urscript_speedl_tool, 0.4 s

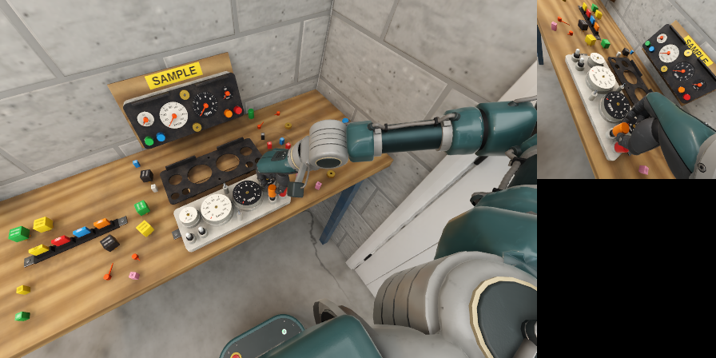R 8 515 331, -1 100 -1, -89 0 45, 9, tips 15 29 124, 16 61 126, 7 45 62, -10 42 56, -22 42 50. Base. Camera 599, 0 82 57, 100 0 0

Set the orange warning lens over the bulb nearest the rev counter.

speedl(in_tool([-0.001, 0.000, 0.028, 0.00, 0.00, 0.00]), a=5)
rq_move(255)
set_thumb([0.000, 0.000, 0.000])
set_index([0.000, 0.000, 0.000])
set_middle([0.000, 0.000, 0.000])
set_ring([0.000, 0.000, 0.000])
set_little([0.000, 0.000, 0.000])
set_base([0.000, 0.000, 0.000])
